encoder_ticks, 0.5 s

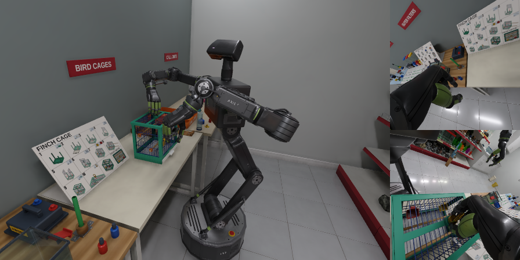R joints 100 47 -92 103 124 -69 -55, 419 -111 285, 5 -1 -100, -26 97 -2, 18, tips 15 32 123, 21 67 125, 4 63 125, -13 61 122, -28 63 109. L joints 76 97 -51 122 89 -77 26, 376 411 353, -1 0 -100, -100 1 1, 10, tips 15 -29 125, 15 -64 126, 6 -43 74, -9 -40 66, -22 -39 60. Torso joints 468. Base. Camera 461 1068 691, -22 -88 -41, -97 22 5
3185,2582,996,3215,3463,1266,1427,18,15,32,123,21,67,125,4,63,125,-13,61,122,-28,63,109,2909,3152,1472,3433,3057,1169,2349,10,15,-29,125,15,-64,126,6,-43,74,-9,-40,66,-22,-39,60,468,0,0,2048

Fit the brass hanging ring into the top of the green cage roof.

3281,2671,901,3442,3102,1466,2152,3,14,45,119,20,64,124,4,53,121,-13,61,122,-28,63,109,2909,3153,1472,3434,3057,1169,2349,10,15,-28,125,15,-64,126,6,-43,74,-9,-40,66,-22,-39,60,468,0,0,2048
